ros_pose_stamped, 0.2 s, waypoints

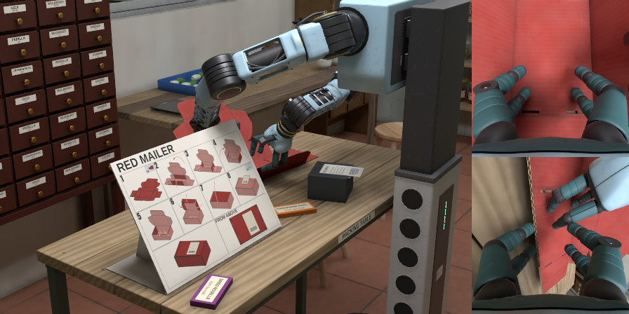R 355 104 77, 62 -9 -78, 77 -12 63, 43, tips 19 -29 131, 19 31 131, -19 30 131, -19 -29 131. L 448 103 28, -9 -58 -81, -99 16 0, 66, tips 18 41 131, 19 -41 131, -19 -38 131, -19 40 131. Base. Camera -692 1664 739, 56 -76 -33, -81 -59 -1
right_pose: {position: {x: 0.3551, y: 0.1036, z: 0.0770}, orientation: {x: 0.717, y: 0.613, z: 0.218, w: 0.252}}
right_gripper: {position: 0.0431}
right_thumb: {thumb_x: 0.0187, thumb_y: -0.0286, thumb_z: 0.1308}
right_index: {index_x: 0.0186, index_y: 0.0307, index_z: 0.1310}
right_middle: {middle_x: -0.0186, middle_y: 0.0302, middle_z: 0.1314}
right_ring: {ring_x: -0.0186, ring_y: -0.0287, ring_z: 0.1308}
left_pose: {position: {x: 0.4483, y: 0.1035, z: 0.0279}, orientation: {x: 0.617, y: -0.724, z: 0.201, w: 0.234}}
left_gripper: {position: 0.0657}
left_thumb: {thumb_x: 0.0184, thumb_y: 0.0410, thumb_z: 0.1308}
left_index: {index_x: 0.0186, index_y: -0.0409, index_z: 0.1312}
left_middle: {middle_x: -0.0186, middle_y: -0.0381, middle_z: 0.1310}
left_ring: {ring_x: -0.0186, ring_y: 0.0400, ring_z: 0.1310}
base: {forward: 0.0000, left: 0.0000, turn_left: 0.000}

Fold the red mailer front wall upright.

right_pose: {position: {x: 0.3509, y: 0.0849, z: 0.0595}, orientation: {x: 0.718, y: 0.614, z: 0.213, w: 0.249}}
right_gripper: {position: 0.0562}
right_thumb: {thumb_x: 0.0187, thumb_y: -0.0386, thumb_z: 0.1308}
right_index: {index_x: 0.0186, index_y: 0.0397, index_z: 0.1310}
right_middle: {middle_x: -0.0186, middle_y: 0.0402, middle_z: 0.1314}
right_ring: {ring_x: -0.0186, ring_y: -0.0377, ring_z: 0.1308}
left_pose: {position: {x: 0.4439, y: 0.1032, z: 0.0161}, orientation: {x: 0.616, y: -0.724, z: 0.204, w: 0.236}}
left_gripper: {position: 0.0659}
left_thumb: {thumb_x: 0.0184, thumb_y: 0.0410, thumb_z: 0.1313}
left_index: {index_x: 0.0186, index_y: -0.0412, index_z: 0.1309}
left_middle: {middle_x: -0.0186, middle_y: -0.0401, middle_z: 0.1320}
left_ring: {ring_x: -0.0186, ring_y: 0.0512, ring_z: 0.1319}
base: {forward: -0.0001, left: 0.0000, turn_left: 0.000}
